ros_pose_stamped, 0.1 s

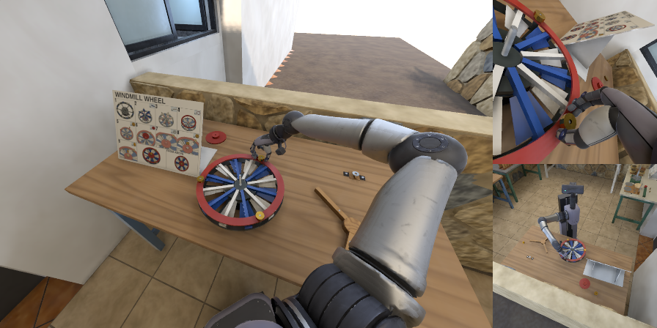R 525 -294 91, -2 -1 -100, 83 56 -2, 31, tips 13 17 105, 19 62 105, 6 61 105, -8 34 55. Base. Head -26 46. Camera 123 -38 539, 63 -30 -72, -43 -90 0
pose: {position: {x: 0.5250, y: -0.2936, z: 0.0906}, orientation: {x: -0.467, y: -0.884, z: 0.008, w: 0.007}}
gripper: {position: 0.0313}
thumb: {thumb_x: 0.0131, thumb_y: 0.0174, thumb_z: 0.1047}
index: {index_x: 0.0194, index_y: 0.0616, index_z: 0.1055}
middle: {middle_x: 0.0055, middle_y: 0.0610, middle_z: 0.1053}
ring: {ring_x: -0.0081, ring_y: 0.0340, ring_z: 0.0553}
base: {forward: 0.0000, left: 0.0000, turn_left: 0.000}
head: {pan: -0.448, tilt: 0.798}

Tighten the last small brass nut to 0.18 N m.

pose: {position: {x: 0.5237, y: -0.2951, z: 0.0912}, orientation: {x: -0.177, y: -0.984, z: 0.003, w: 0.000}}
gripper: {position: 0.0314}
thumb: {thumb_x: 0.0130, thumb_y: 0.0166, thumb_z: 0.1047}
index: {index_x: 0.0197, index_y: 0.0616, index_z: 0.1054}
middle: {middle_x: 0.0055, middle_y: 0.0606, middle_z: 0.1052}
ring: {ring_x: -0.0082, ring_y: 0.0338, ring_z: 0.0551}
base: {forward: 0.0000, left: -0.0001, turn_left: -0.001}
head: {pan: -0.447, tilt: 0.798}
